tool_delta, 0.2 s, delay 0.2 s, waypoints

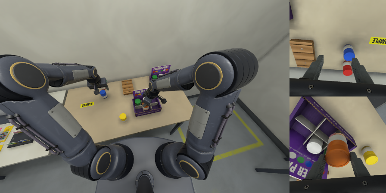R 10 602 366, -24 96 12, -45 0 -89, 51. L -310 558 451, -6 96 26, -97 0 -23, 59. Base. Head -1 55. Camera 788, 0 82 57, 100 0 0

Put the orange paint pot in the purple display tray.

R509419506517500561490 L500501500500500500500 B500500500 E499500
